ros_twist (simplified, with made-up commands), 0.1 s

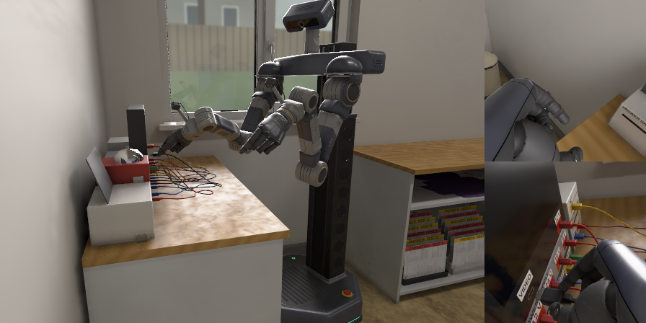R 629 -155 921, 67 -27 -69, -35 -94 2, 7, tips 15 31 124, 15 60 126, 7 45 63, -10 43 56, -22 42 50. L 526 266 995, 56 -47 -68, -65 -76 -1, 18, tips 15 -24 124, 15 -71 125, 6 -43 74, -10 -40 66, -21 -39 60. Base. Camera 1021 1032 1175, -52 -82 -23, -84 54 0

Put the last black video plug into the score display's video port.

right_twist: {linear: {x: 0.009, y: -0.001, z: 0.003}, angular: {x: 0.02, y: 0.05, z: -0.01}}
right_gripper: {position: 0.000}
right_thumb: {thumb_x: 0.000, thumb_y: 0.000, thumb_z: 0.000}
right_index: {index_x: 0.000, index_y: 0.000, index_z: 0.000}
right_middle: {middle_x: 0.000, middle_y: 0.000, middle_z: 0.000}
right_ring: {ring_x: 0.000, ring_y: 0.000, ring_z: 0.000}
right_little: {little_x: 0.000, little_y: 0.000, little_z: 0.000}
left_twist: {linear: {x: 0.000, y: 0.000, z: 0.000}, angular: {x: 0.00, y: 0.00, z: 0.00}}
left_gripper: {position: 0.019}
left_thumb: {thumb_x: 0.000, thumb_y: 0.000, thumb_z: 0.000}
left_index: {index_x: 0.000, index_y: 0.000, index_z: 0.000}
left_middle: {middle_x: 0.000, middle_y: 0.000, middle_z: 0.000}
left_ring: {ring_x: 0.000, ring_y: 0.000, ring_z: 0.000}
left_little: {little_x: 0.000, little_y: 0.000, little_z: 0.000}
cmd_vel: {linear: {x: 0.000, y: 0.000}, angular: {z: 0.00}}
